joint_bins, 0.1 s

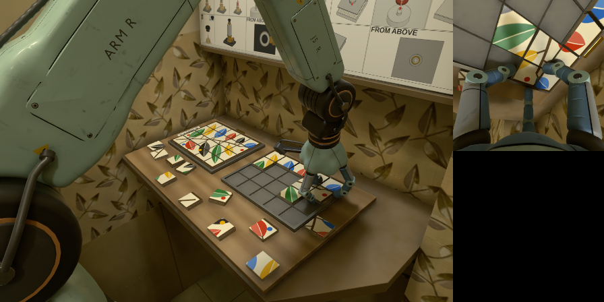R joints 17 36 106 18 22 -13, 493 -137 840, 18 2 -98, 93 -33 16, 52, tips 0 -33 146, 30 17 146, -30 17 146. Torso joints 276. Base. Camera -68 -288 1294, 70 50 -51, 54 -84 -9

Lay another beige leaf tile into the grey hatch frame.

128 127 128 127 129 129 99 128 127 128 128 128 128 128 128 128 128 128 128 128
